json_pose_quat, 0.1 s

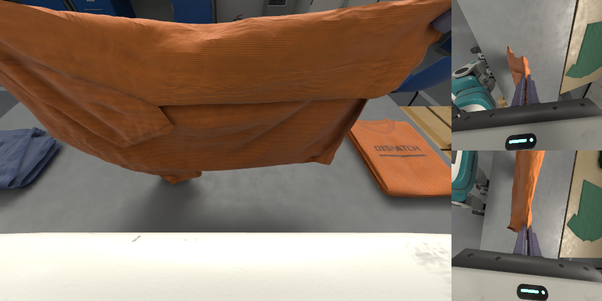R 374 -263 462, 25 30 -92, 96 2 27, 4. L 364 330 463, 27 -30 -92, 96 1 28, 4. Base. Head 0 56. Camera 141 0 519, 56 0 -83, 0 -100 0
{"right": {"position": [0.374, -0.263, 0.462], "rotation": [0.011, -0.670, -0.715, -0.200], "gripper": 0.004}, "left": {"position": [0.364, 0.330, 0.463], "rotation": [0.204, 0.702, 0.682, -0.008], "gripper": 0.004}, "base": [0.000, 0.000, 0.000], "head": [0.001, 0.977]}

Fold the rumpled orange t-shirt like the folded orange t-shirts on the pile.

{"right": {"position": [0.393, -0.263, 0.444], "rotation": [0.002, -0.667, -0.715, -0.209], "gripper": 0.001}, "left": {"position": [0.382, 0.331, 0.445], "rotation": [0.209, 0.700, 0.683, 0.001], "gripper": 0.001}, "head": [0.001, 0.975]}
